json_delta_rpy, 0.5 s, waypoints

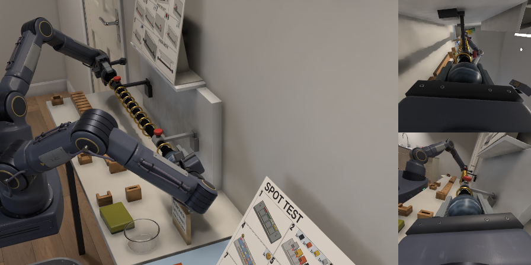R 466 -312 148, -1 100 0, 93 1 37, 59. L 460 322 148, 0 -100 0, -17 0 99, 59. Base. Camera 32 -1609 954, 33 82 -47, 92 -38 -2

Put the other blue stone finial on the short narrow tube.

{"right": {"position": {"x": 0.2, "y": 3.1, "z": 0.5}, "rotation": {"roll": -0.2, "pitch": 13.5, "yaw": 0.1}, "grip": 0.46}, "left": {"position": {"x": 0.4, "y": -3.0, "z": 0.5}, "rotation": {"roll": -0.2, "pitch": -28.4, "yaw": 0.5}, "grip": 0.46}}
